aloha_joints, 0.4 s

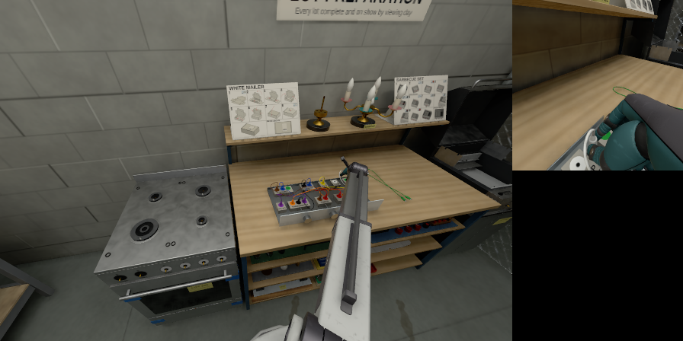R joints 41 86 269 7 -38 38, 761 -563 122, 53 17 -83, 31 -95 0, 0, tips 15 45 122, 16 66 123, 7 33 72, -8 29 64, -17 31 57. Torso joints 692. Base. Camera 38 149 826, 77 -18 -61, -23 -97 0
[0.724, 1.501, 0.269, 0.126, -0.662, 0.669, 0.00, 0.015, 0.045, 0.122, 0.016, 0.066, 0.123, 0.007, 0.033, 0.072, -0.008, 0.029, 0.064, -0.017, 0.031, 0.057, 0.692, 0.000, 0.000, 0.000]

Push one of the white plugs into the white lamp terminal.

[0.722, 1.477, 0.270, 0.113, -0.635, 0.678, 0.00, 0.016, 0.053, 0.119, 0.016, 0.059, 0.122, 0.007, 0.032, 0.071, -0.008, 0.029, 0.063, -0.016, 0.031, 0.057, 0.692, 0.000, 0.000, 0.000]
